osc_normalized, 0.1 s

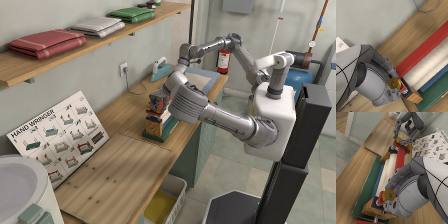R 556 -144 1059, -1 -1 -100, 25 97 -1, 19, tips 16 33 134, 26 68 135, 7 67 135, -11 44 63. L 573 105 1059, 0 1 -100, -97 25 1, 19, tips 16 -33 134, 25 -69 135, 6 -68 135, -11 -44 63. Base. Camera 164 1111 1747, 28 -79 -54, -93 -35 3

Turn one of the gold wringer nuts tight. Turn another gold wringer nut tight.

[0.000, 0.000, 0.000, -0.001, -0.001, -0.262, 0.92, 0.000, 0.000, -0.006, 0.000, 0.000, 0.000, 0.000, 0.000, 0.000, 0.000, 0.000, 0.000, 0.004, 0.001, -0.005, 0.003, 0.006, -0.261, 0.91, 0.000, 0.000, 0.000, 0.000, 0.000, 0.000, 0.000, 0.000, 0.000, 0.000, 0.000, 0.000, 0.000, 0.000, 0.000]
